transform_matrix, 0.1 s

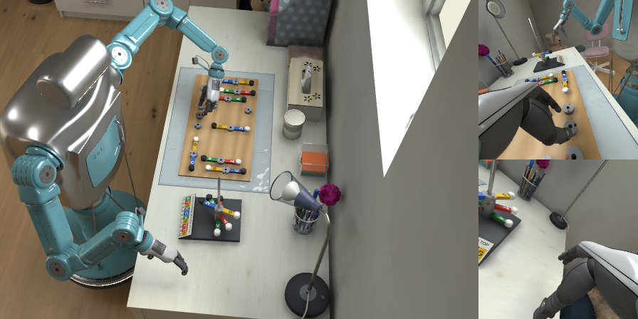R 492 -263 118, 0 0 -100, 100 0 0, 96, tips 15 -12 123, 21 106 124, 4 106 125. L 334 401 62, -35 -25 -91, -58 82 0, 23, tips 15 -21 124, 15 -73 126, 7 -44 74. Base. Camera 877 -816 1630, -17 54 -82, 94 34 3
right matrix: -0.001 1.000 0.002 0.492 1.000 0.001 0.000 -0.263 0.000 0.002 -1.000 0.118; gripper: 0.096; thumb: 0.015 -0.012 0.123; index: 0.021 0.106 0.124; middle: 0.004 0.106 0.125
left matrix: -0.739 -0.578 -0.346 0.334 -0.522 0.816 -0.247 0.401 0.425 -0.002 -0.905 0.062; gripper: 0.023; thumb: 0.015 -0.021 0.124; index: 0.015 -0.073 0.126; middle: 0.007 -0.044 0.074
base: 0.000 0.000 0.000

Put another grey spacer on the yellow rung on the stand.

left matrix: -0.740 -0.577 -0.346 0.332 -0.523 0.817 -0.245 0.401 0.424 0.000 -0.906 0.058; thumb: 0.015 -0.020 0.124
